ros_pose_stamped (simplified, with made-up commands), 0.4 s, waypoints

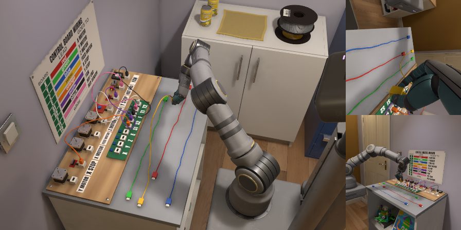R 389 -316 1004, 52 -2 -85, -14 98 -11, 5, tips 13 27 104, 13 52 105, 6 38 56. Base. Camera 161 612 1960, 16 -66 -74, -97 -24 0
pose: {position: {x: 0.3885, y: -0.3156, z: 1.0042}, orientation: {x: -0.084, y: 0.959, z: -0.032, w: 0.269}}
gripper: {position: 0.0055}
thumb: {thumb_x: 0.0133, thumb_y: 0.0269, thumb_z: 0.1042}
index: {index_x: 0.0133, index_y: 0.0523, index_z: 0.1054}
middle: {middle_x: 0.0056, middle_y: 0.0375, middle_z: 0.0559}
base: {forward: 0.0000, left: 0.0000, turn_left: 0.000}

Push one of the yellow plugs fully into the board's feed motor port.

pose: {position: {x: 0.5269, y: -0.2272, z: 0.9967}, orientation: {x: -0.006, y: 0.944, z: 0.005, w: 0.331}}
gripper: {position: 0.0000}
thumb: {thumb_x: 0.0143, thumb_y: 0.0339, thumb_z: 0.1022}
index: {index_x: 0.0133, index_y: 0.0453, index_z: 0.1034}
middle: {middle_x: 0.0056, middle_y: 0.0375, middle_z: 0.0561}
base: {forward: 0.0000, left: 0.0001, turn_left: 0.000}
